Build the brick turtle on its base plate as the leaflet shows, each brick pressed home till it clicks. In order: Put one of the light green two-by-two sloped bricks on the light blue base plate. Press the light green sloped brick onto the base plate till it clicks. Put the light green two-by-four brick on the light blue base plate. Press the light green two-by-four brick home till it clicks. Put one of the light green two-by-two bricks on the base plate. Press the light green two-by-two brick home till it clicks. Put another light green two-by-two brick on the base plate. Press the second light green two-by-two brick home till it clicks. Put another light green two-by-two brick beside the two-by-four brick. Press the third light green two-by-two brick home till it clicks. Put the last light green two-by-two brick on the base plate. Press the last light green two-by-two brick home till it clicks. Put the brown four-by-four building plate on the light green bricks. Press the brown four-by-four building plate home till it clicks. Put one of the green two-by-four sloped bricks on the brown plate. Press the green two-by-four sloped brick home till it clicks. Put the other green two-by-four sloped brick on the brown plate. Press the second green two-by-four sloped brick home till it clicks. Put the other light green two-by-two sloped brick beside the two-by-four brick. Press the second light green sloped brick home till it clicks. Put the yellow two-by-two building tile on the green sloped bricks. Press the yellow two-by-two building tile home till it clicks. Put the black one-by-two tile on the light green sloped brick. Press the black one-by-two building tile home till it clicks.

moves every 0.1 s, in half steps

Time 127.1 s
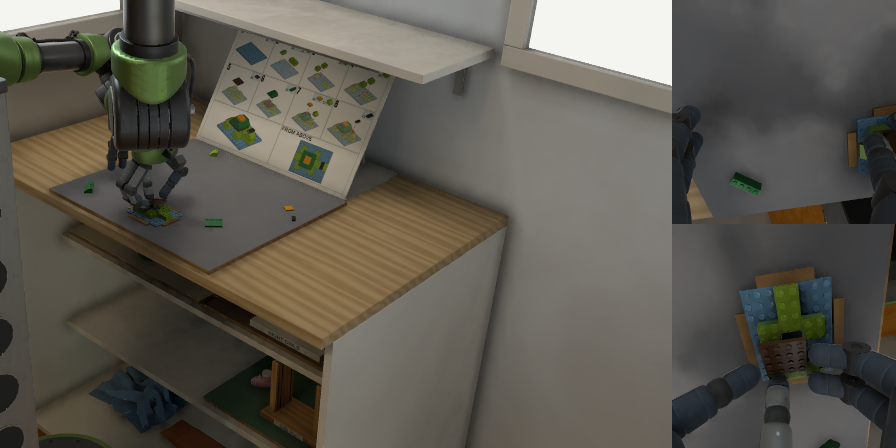C528 R429693615493600502433497426034t500474629i512526631m488525631e445613521 L416690634500600500557500418126t500575646i512426647m488426647e358613580

R501502497
hold
R501500497
hold
Lt500499500
hold
L501498497
L499496498
L497494499
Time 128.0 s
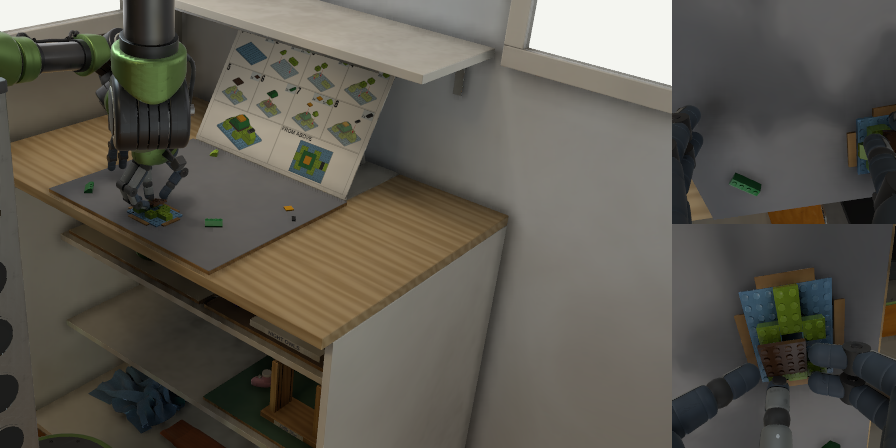C528 R429694614493600502433497426034t500474629i512526631m488525631e445613521 L416690634500600500557500418126t500575645i512426647m488426647e358613581

L496492500
L496494500
L496500500
L497504499
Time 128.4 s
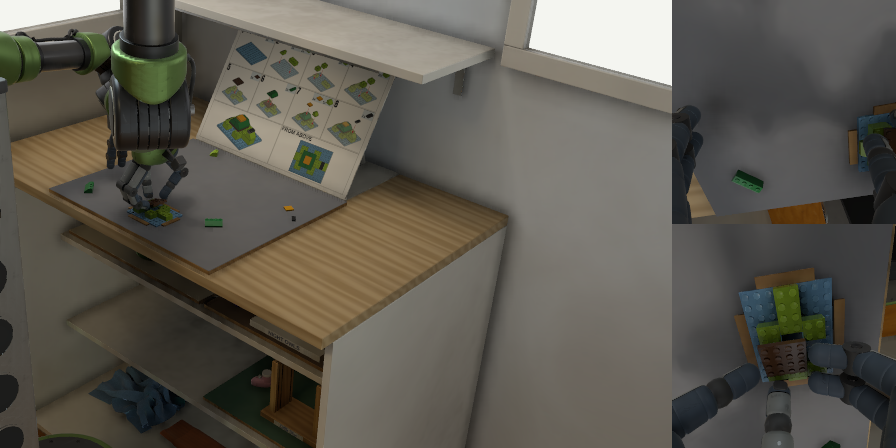C528 R429694614493600502433497426034t500474629i512526631m488525631e445613521 L416690634500600500557500418126t500575645i512426647m488426647e358613580

L500508500
L500508500
hold
L499504498
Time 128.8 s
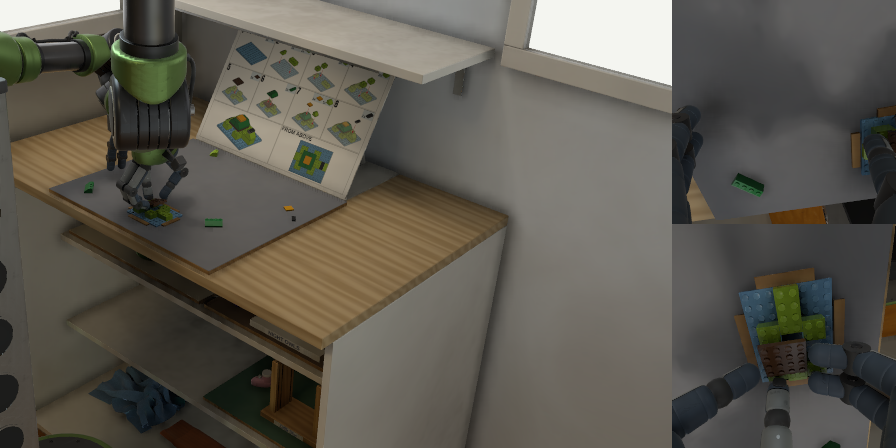C528 R429694614493600502433497426034t500474629i512526631m488525631e445613521 L416691635500600500557500418126t500575645i512426647m488426647e358613581

hold
hold
R499498498
R499496498
hold
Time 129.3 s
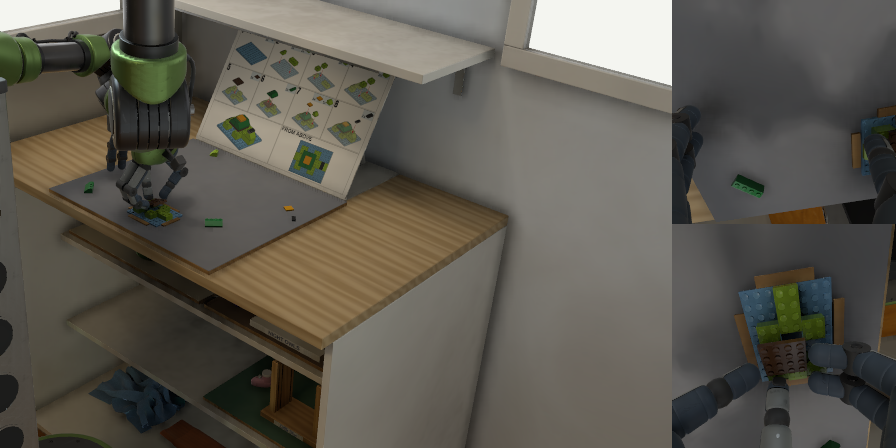C528 R429693615493600502433497426034t500474629i512526631m488525631e445613521 L416691635501600499557499418126t500575645i512426647m488426647e359613581

hold
hold
Rt500504500i500495500m500496500 Lt500499501
Rt500505500m500495500
Rt500505500i500494500m500495500
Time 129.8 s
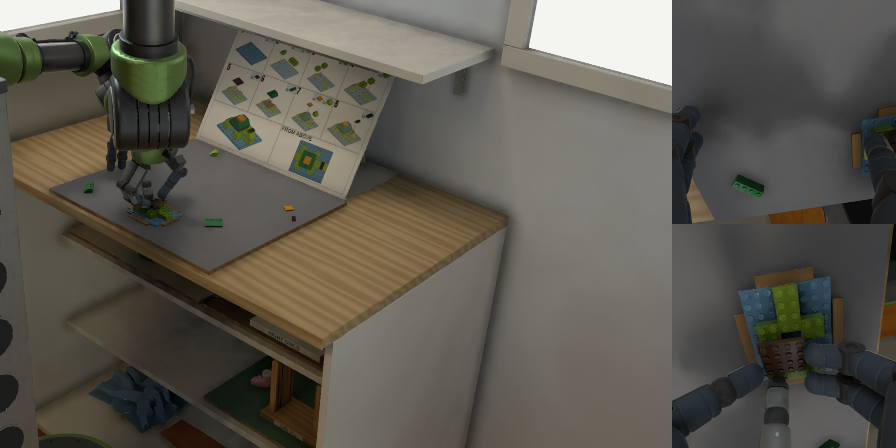C528 R429693614493600502433497426028t500477629i512523631m488522631e445613521 L416691635501600499557499418126t500576645i512426647m488426647e359613581

Rt500505500i500499499m500495500
Rt500501500i500499499m500499500
Rt500501499i500498499m500499499
Rt500503499i500495499m500498499
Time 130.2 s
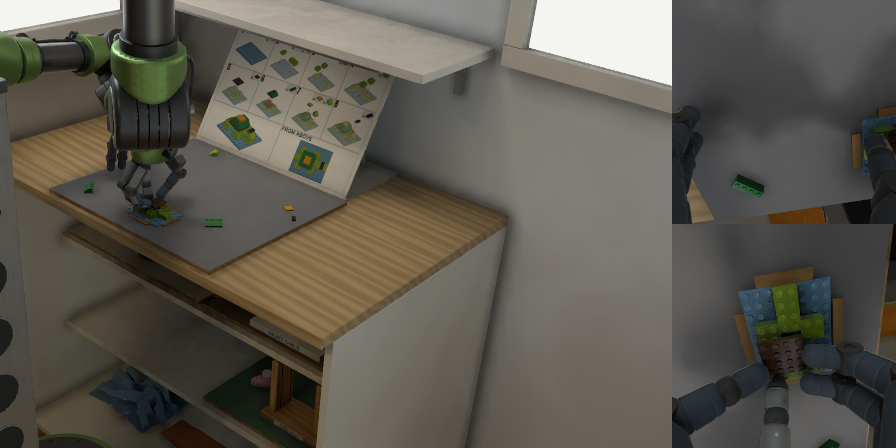C528 R429693614493600502433497426022t500481629i512521631m488518630e445613521 L416691635501600499557499418126t500576646i512426647m488426647e359613581

hold
Lt500498501
R502496499t500502499m500498499
Ri500495498
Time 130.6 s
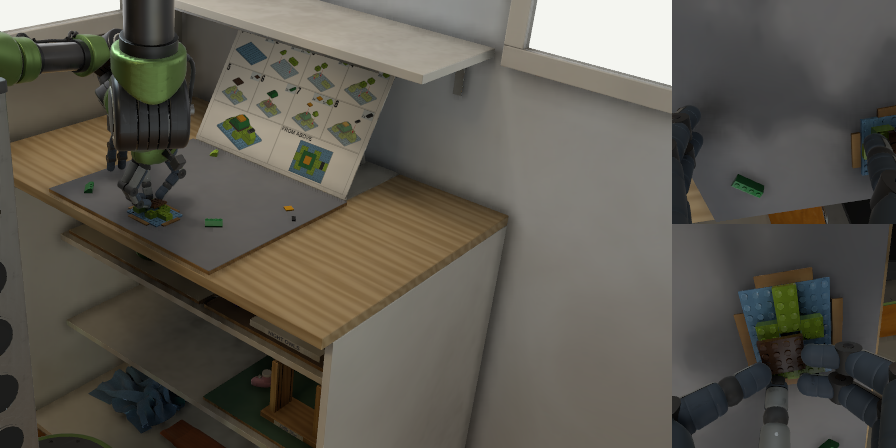C528 R429693614493600502433497426019t500482629i512521631m488516629e445613521 L416691635501600499557499418126t500576646i512426647m488426647e359613581

R501494497 Lt500498500
R501492497m500499500
R501490497
R502490496
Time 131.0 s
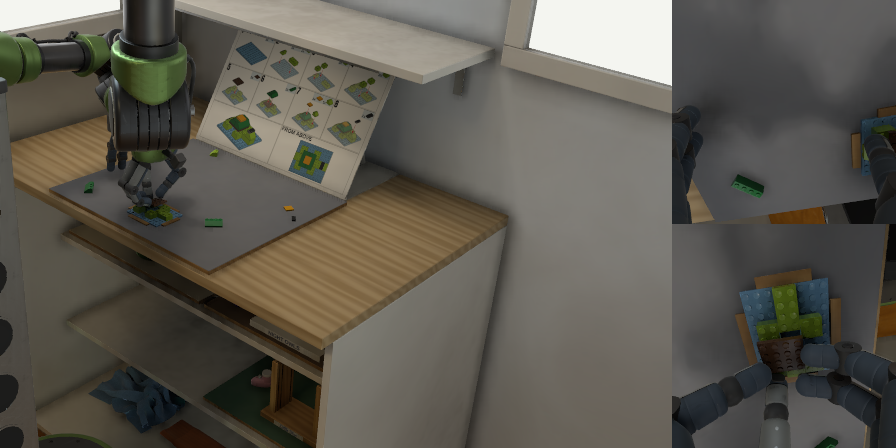C528 R429692614493600502432497426017t500483628i512520631m488515629e445613520 L416691635501600499557499418126t500576645i512426647m488426647e359613581

Lt500497501
Rt500501500i500495499
Rt500501500m500499500
Rt500498502i500500501m500501501
Rt500498502i500501501
hold
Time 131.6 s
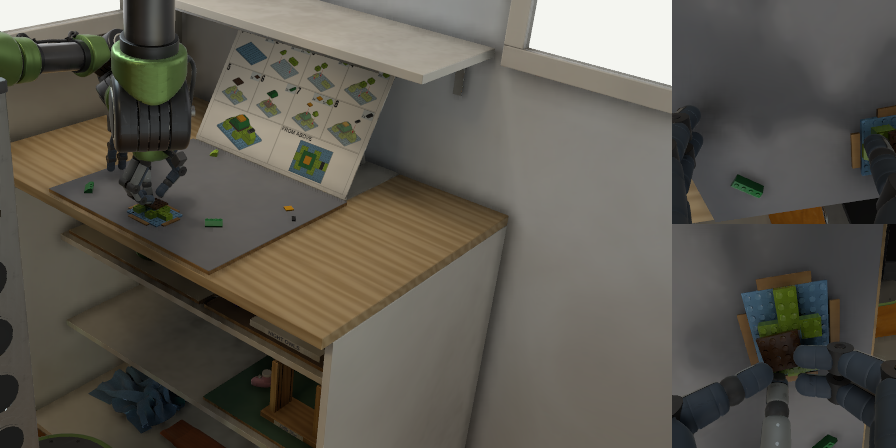C528 R430691614493600502433497426016t500483629i512516630m488515630e446613520 L416691635501600499557499418126t500575645i512426647m488426647e359613581

Rt500495500i500505500m500505500 Lt500497502
Rt500491500i500510500m500510501
hold
hold
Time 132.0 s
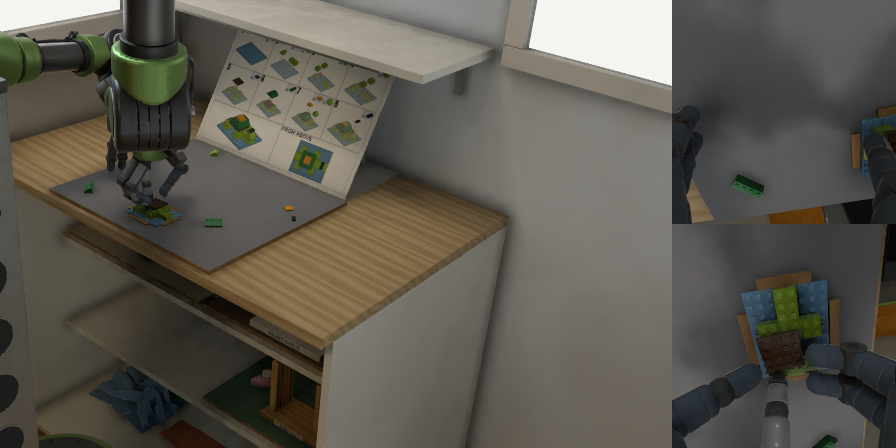C528 R430691614493600502433497426032t500475630i512524631m488524631e446613520 L416691635501600499557499418126t500575646i512426647m488426647e359613581

Ri500502500
Rm500501500
hold
R500500500500490500500
R499502503498482501500
R501506502498482501500
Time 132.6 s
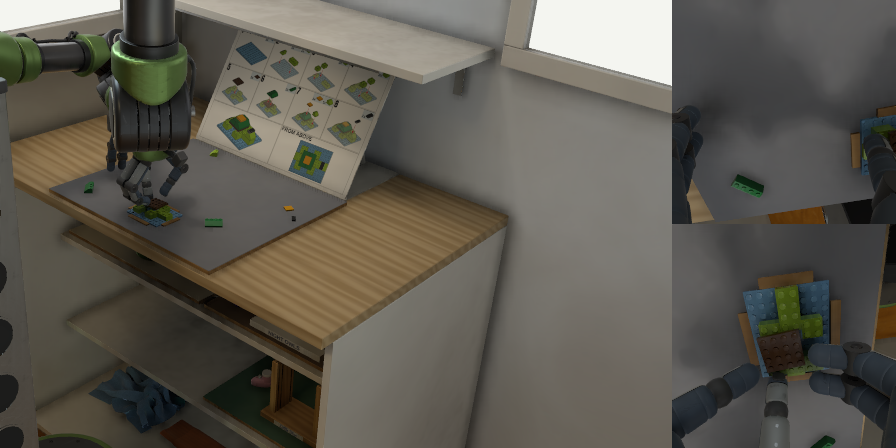C528 R430692614493600502435497424035t500474630i512525631m488525631e446613520 L416691635501600499557499418126t500575646i512426647m488426647e359613581

R500508500
R499510498
R499508498
R499506498
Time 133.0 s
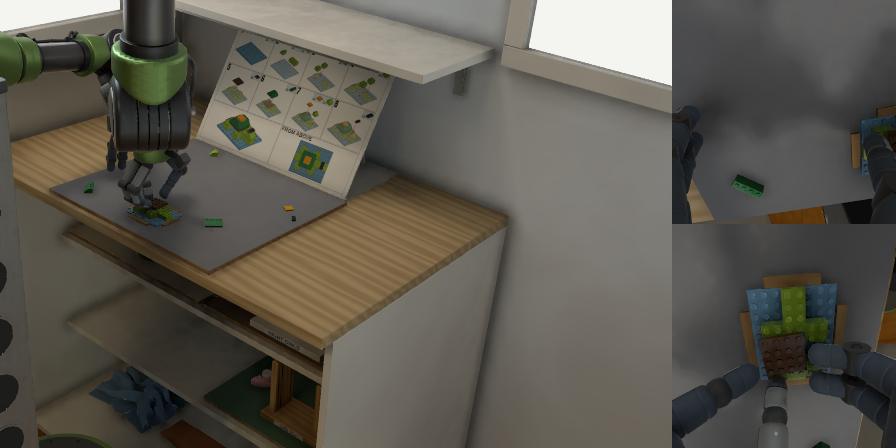C528 R430693614493600501439496421035t500474630i512525631m488525631e446613520 L416691635501600499557499418126t500575646i512426647m488426647e359613581

R499504498
hold
hold
hold
Rt500504500i500496500m500495500
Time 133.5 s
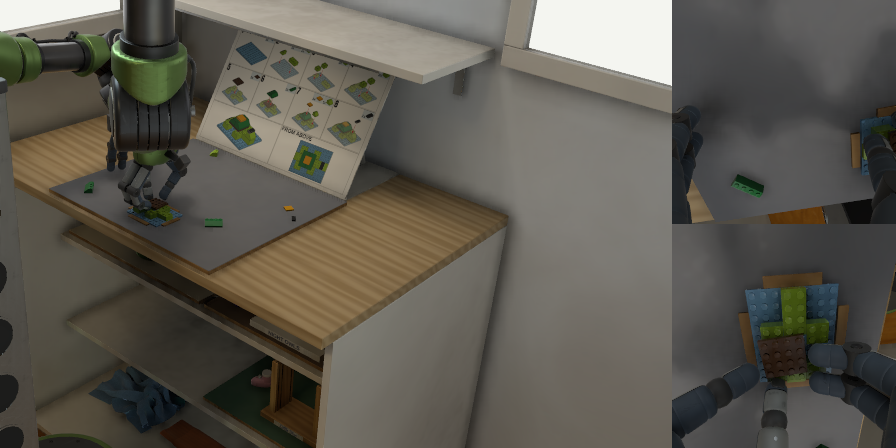C528 R430694614493600501439496421035t500474630i512525631m488525631e446613520 L416691635501600499557499418126t500575646i512426647m488426647e359613581

Rt500505500i500495500
Rt500505500i500495500m500495500
Rt500505500i500495500m500495500 Lt500496501
Rt500502499i500499499m500498499
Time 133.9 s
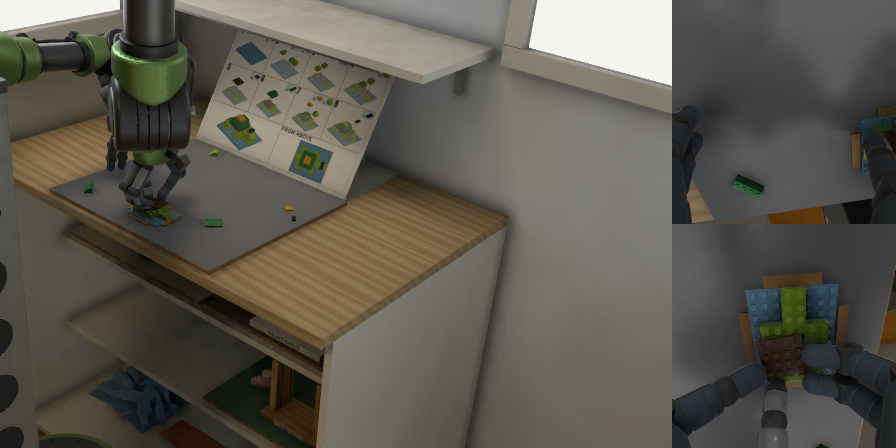C528 R430694614493600501439496421024t500479630i512521631m488520631e446613520 L416691635501600499557499418126t500575646i512426647m488426647e359613581

Rt500502499i500498499m500499499
hold
Rt500503499i500497499m500498499
Rm500498500
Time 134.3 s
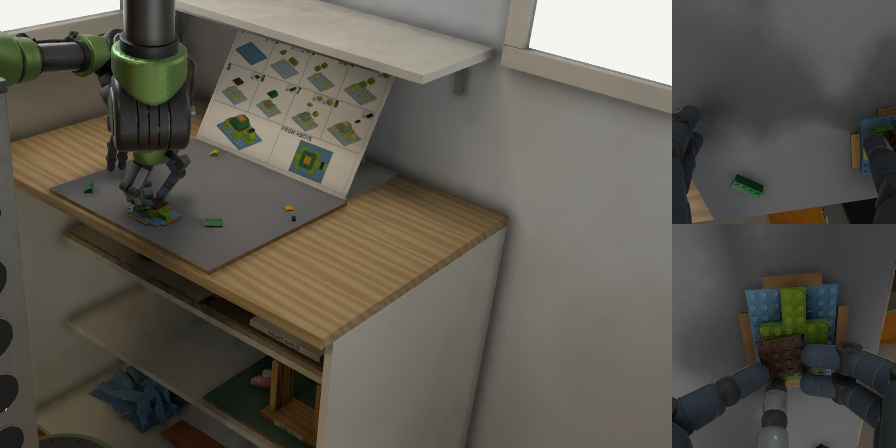C528 R430694614493600501439496421021t500481629i512521630m488518630e446613520 L416691634501600499557499418126t500575645i512426647m488426647e359613581

hold
hold
hold
L499498498
L499494498
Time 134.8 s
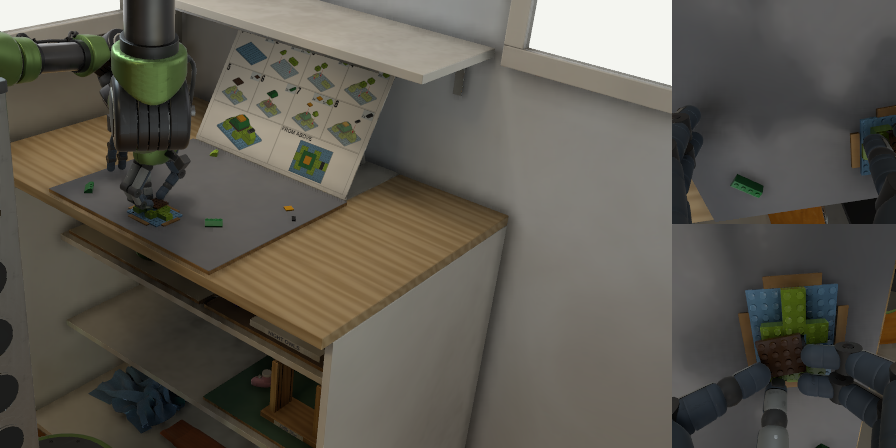C528 R430694614493600501439496421020t500482628i512520630m488517630e446613520 L416691634501600499557499418126t500575645i512426647m488426647e358613581

L499486498
R499498498 L497478499t500498501
R499496498 L487462506t500501500
R499494498 L477446516t500503499
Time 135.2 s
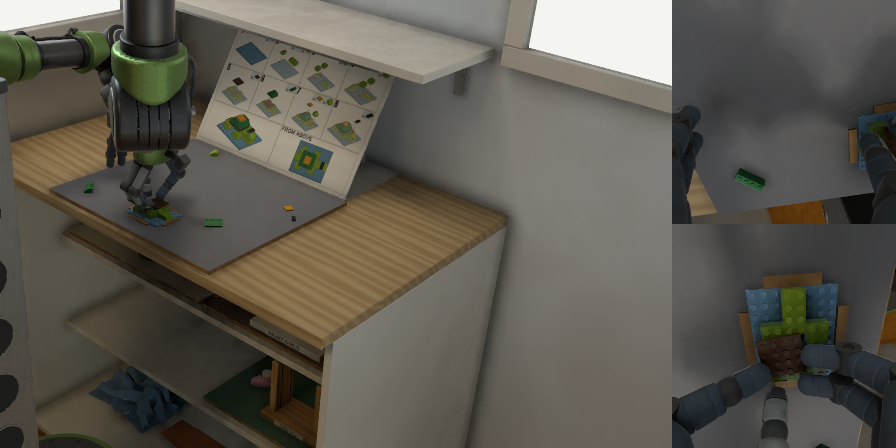C528 R430693614493600501439496421020t500482628i512520630m488517630e446613520 L416688635500600500557500418126t500572646i512426647m488426647e358613580

L459430529
L451422539502500499500
L453422538511502496500
L462428534522508489500
